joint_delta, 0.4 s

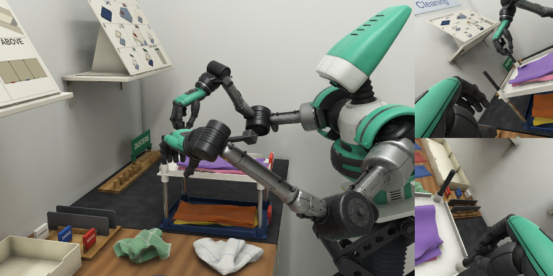R joints 85 31 -40 98 55 -90 22, 611 -101 256, 14 5 -99, 90 41 15, 3, tips 15 38 124, 24 55 125, 6 56 126, -10 42 58, -22 41 53. L joints 70 40 -12 73 102 -88 -49, 611 247 248, 19 -50 -84, -31 78 -54, 31, tips 15 -24 124, 21 -69 126, 4 -70 125, -13 -71 122, -28 -73 109. Torso joints 170. Base. Camera 604 1191 556, -5 -97 -25, -100 5 0

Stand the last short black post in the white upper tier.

R502500500498501497499501t500499500i500501500m500501500r500500499l500500500 L501500500500500500500499t500500500i500500500m500500500l500500500 B500500500
